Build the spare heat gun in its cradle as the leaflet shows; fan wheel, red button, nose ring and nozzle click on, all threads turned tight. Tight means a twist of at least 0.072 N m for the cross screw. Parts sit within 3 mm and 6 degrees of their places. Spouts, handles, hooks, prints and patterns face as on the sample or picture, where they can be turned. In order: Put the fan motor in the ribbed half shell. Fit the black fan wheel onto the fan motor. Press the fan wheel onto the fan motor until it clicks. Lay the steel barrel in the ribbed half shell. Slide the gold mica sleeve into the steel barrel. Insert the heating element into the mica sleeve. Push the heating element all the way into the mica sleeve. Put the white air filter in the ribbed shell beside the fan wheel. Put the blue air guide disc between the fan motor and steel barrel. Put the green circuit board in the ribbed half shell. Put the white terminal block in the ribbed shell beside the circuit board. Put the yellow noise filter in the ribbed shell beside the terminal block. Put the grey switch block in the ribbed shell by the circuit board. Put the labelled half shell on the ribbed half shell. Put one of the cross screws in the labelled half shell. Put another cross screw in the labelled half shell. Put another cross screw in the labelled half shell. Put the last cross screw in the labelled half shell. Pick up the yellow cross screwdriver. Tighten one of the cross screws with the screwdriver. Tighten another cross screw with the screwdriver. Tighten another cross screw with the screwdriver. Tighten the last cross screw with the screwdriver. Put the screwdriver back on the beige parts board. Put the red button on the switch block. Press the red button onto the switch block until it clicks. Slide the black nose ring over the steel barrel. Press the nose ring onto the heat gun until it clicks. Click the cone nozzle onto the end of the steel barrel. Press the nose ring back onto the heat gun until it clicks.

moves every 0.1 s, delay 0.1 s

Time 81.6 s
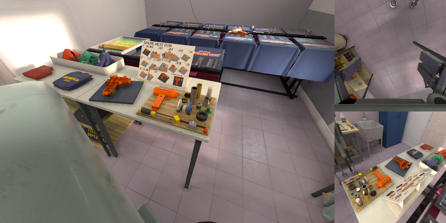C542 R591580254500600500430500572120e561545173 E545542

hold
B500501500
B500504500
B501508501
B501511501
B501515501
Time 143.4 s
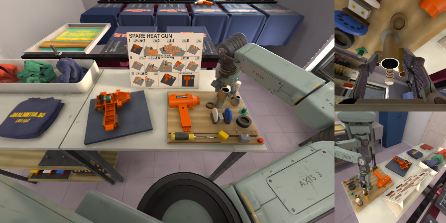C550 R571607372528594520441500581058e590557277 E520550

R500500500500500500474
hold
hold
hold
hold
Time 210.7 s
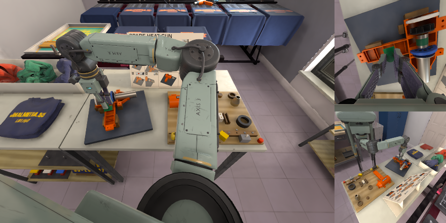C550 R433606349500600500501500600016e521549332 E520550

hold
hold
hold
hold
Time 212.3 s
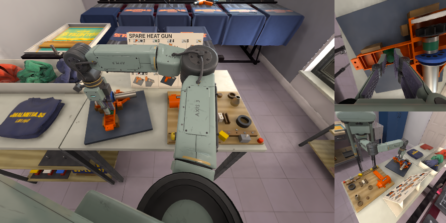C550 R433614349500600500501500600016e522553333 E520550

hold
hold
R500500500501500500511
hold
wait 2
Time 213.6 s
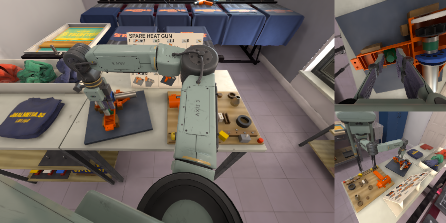C550 R433614349500600501501499600027e522552333 E520550

R508479499
R521482499500500501500
R535489500499500502528
R550497500499500502500e551507486
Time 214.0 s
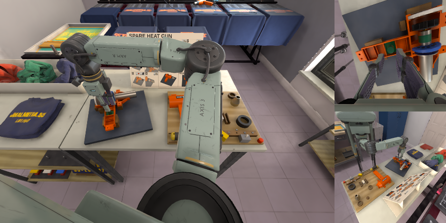C550 R437606348499600501501499600027e527549331 E520550

R560502499500500502500e559511480
R565505499500499503500e563511472
R567505499499499503500e563513466
R567506499499499503500
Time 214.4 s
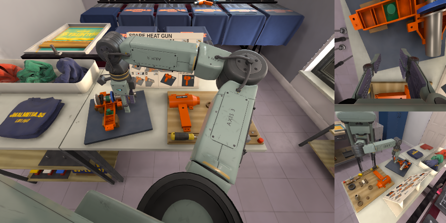C550 R462606348495600501500499600048e551552321 E520550

R566506499499499502500
R565506499499500502500
R566506500500500502500
R567506500500499502500
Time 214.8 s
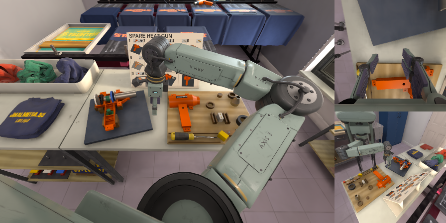C550 R491608348490600500499500600055e575559303 E520550

R565506499499499502500
R565506499499499502500
R567506500500499502500
R566506500500500502500
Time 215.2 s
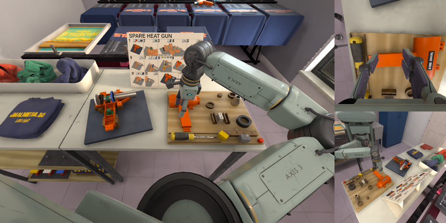C550 R520611347486599500498500600055e589567282 E520550

R566506500499500502500
R559505499499499502500
R553505499500499502500
R544504500500500501500
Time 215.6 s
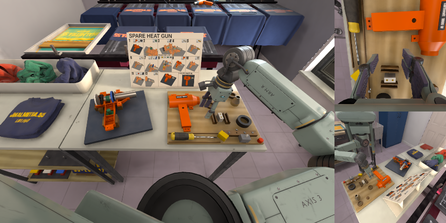C550 R548613347481598500497500600055e595573266 E520550

R535503500500500501500
R523502500
R514502500e500495497
R506501501e500494499
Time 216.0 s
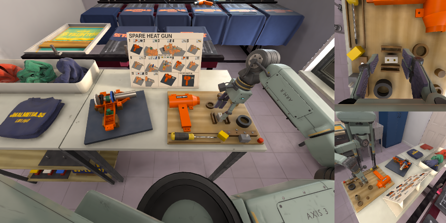C550 R564614347479598500497500600055e596576261 E520550

Re500497500
hold
hold
R500506501
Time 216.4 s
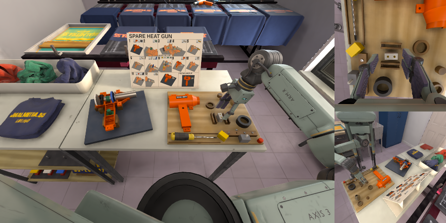C550 R565615347479598500497500600055e596575260 E520550

R500511502
R499514502
R499513501
R500509500
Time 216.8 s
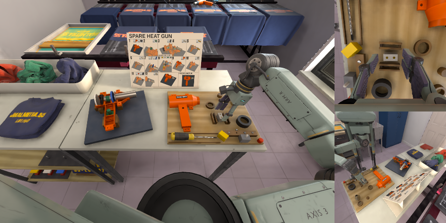C550 R565619347479598500497500600055e596576261 E520550

R500505500
R500502500
hold
hold
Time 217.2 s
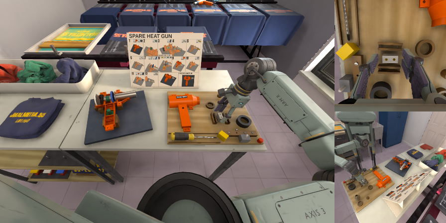C550 R565622347479598500497500600055e596578260 E520550

R500500500499501500478
hold
R500500500500500500500
hold
hold
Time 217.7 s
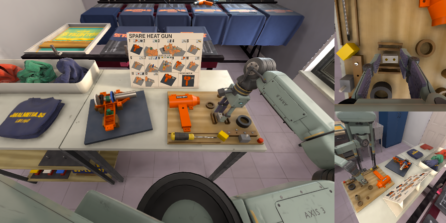C550 R565622347479598499497500600040e596578261 E520550

hold
hold
R500500500500500500496
hold
hold
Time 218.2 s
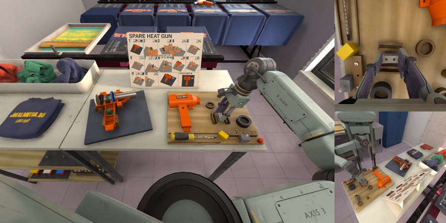C550 R565622347479598499497500600036e596578261 E520550

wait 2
R500496500
R500492500
R499486500
R496482500500501500500
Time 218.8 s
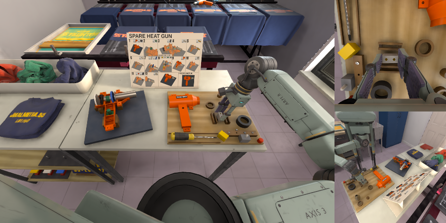C550 R565620347479598499497500600036e596577261 E520550

R487480500500504500500
R475482499500507500500
R459488499500512499500
R445492498499516499500
